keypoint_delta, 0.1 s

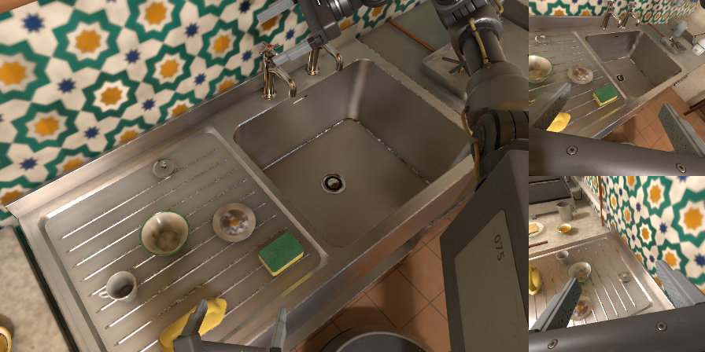R 14 517 666, -87 47 -16, -29 -22 93, 93. L -34 621 173, 20 46 86, 98 -16 -14, 110. Camera 1851, 0 83 56, 100 0 0

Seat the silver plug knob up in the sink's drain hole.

R493544505489489530511508470 L500500500
